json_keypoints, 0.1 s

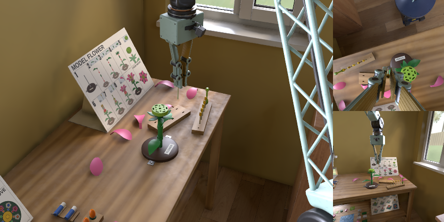R 564 -495 281, -1 -2 -100, 43 90 -2, 8. Base. Camera 181 591 943, 31 -77 -57, -93 -38 1
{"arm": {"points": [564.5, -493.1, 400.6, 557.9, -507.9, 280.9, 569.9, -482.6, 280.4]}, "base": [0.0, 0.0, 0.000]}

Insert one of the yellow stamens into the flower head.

{"arm": {"points": [595.5, -443.9, 412.6, 591.4, -454.1, 292.7, 599.1, -435.3, 292.6]}, "base": [-0.1, 0.0, 0.000]}
